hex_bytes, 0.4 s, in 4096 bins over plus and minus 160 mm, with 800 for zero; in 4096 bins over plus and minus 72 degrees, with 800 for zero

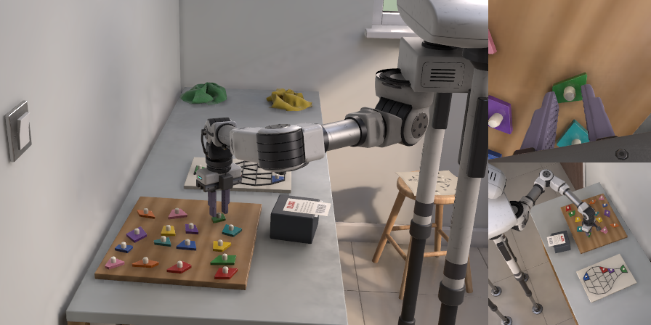R -54 806 1624, 0 100 0, 84 0 55, 26. Base. Camera 851, 1 38 92, 100 -2 0

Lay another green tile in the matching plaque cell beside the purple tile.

7FF80286A800800800F1C800800800
